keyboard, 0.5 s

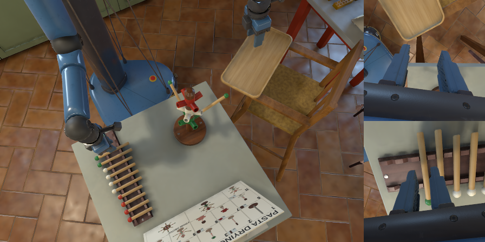R -294 987 304, 16 99 6, 51 -3 -86, 20. L 234 806 643, 13 99 1, 33 -4 -94, 44. Base. Camera 1859, -3 93 38, 100 3 0

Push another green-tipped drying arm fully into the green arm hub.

R> a7 f17 s5 i2 e3
